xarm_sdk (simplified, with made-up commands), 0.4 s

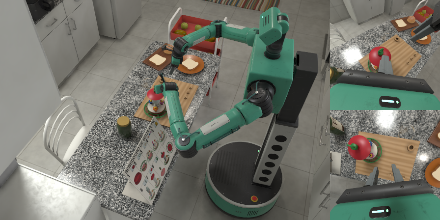R 614 -132 265, 28 10 -96, 24 -97 -4, 40. L 634 38 274, 44 -62 -65, -83 -56 -2, 0. Base. Camera 212 1365 1647, 19 -63 -75, -96 -27 -1
right.set_servo_cartesian([614.3, -132.3, 265.4, -177.8, -17.0, 13.1])
right.set_gripper_position(307)
left.set_servo_cartesian([633.5, 37.8, 273.7, -177.9, -49.7, -57.5])
left.set_gripper_position(0)
base.move(0.0, 0.0, 0.0)

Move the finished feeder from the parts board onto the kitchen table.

right.set_servo_cartesian([572.7, -221.5, 270.5, -179.3, -27.4, 26.0])
left.set_servo_cartesian([668.6, 8.7, 343.1, -179.9, -29.8, -71.6])
left.set_gripper_position(3)
base.move(-0.1, 0.1, 0.0)
